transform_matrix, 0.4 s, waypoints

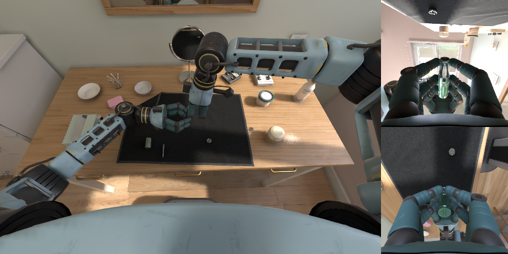R 430 -16 182, 0 14 -99, -100 8 1, 1, tips 19 -10 127, 19 7 126, -19 17 131, -19 -17 131. L 433 12 132, -3 -99 -10, 100 -2 -3, 13, tips 19 15 130, 19 -14 130, -19 -17 130, -19 15 130. Base. Head 0 60. Camera 120 1 618, 49 0 -87, 0 -100 0
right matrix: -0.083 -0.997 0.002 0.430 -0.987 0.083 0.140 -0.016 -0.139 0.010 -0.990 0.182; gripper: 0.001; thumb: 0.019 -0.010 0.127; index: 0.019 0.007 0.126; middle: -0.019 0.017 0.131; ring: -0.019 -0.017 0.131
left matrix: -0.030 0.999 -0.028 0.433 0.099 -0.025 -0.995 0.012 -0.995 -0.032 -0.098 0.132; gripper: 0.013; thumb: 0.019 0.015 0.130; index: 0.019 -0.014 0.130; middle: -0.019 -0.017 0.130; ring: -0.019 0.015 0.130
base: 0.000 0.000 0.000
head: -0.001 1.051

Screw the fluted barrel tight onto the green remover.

right gripper: 0.007; thumb: 0.019 -0.015 0.129; index: 0.019 0.014 0.129; middle: -0.019 0.009 0.127; ring: -0.019 -0.009 0.128
left matrix: -0.030 0.999 -0.027 0.433 0.099 -0.024 -0.995 0.012 -0.995 -0.032 -0.098 0.132; gripper: 0.000; thumb: 0.019 0.000 0.123; index: 0.020 0.011 0.117; middle: -0.018 0.013 0.114; ring: -0.018 -0.015 0.112
head: -0.002 1.051
